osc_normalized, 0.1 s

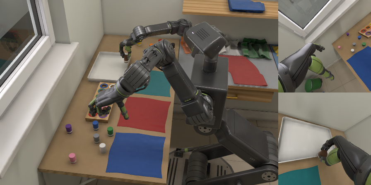R 528 -355 110, 1 -1 -100, 87 -49 1, 21, tips 15 26 124, 24 61 125, 7 64 125, -10 43 56, -22 42 51. L 349 474 393, 0 0 -100, -100 0 0, 96, tips 15 12 123, 23 -106 124, 6 -106 125, -10 -40 66, -22 -39 60. Base. Camera 52 1250 1141, 19 -76 -62, -97 -23 -1

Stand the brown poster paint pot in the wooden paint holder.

[0.005, 0.132, 0.000, 0.012, 0.000, 0.053, 0.86, 0.003, 0.010, -0.004, 0.000, 0.000, 0.000, 0.000, 0.000, 0.000, 0.000, 0.000, 0.000, 0.000, 0.000, 0.000, 0.001, 0.002, -0.001, 0.000, 0.000, 0.000, -1.00, 0.000, 0.000, 0.000, 0.000, 0.000, 0.000, 0.000, 0.000, 0.000, 0.000, 0.000, 0.000, 0.000, 0.000, 0.000, 0.000, 0.000, 0.000]
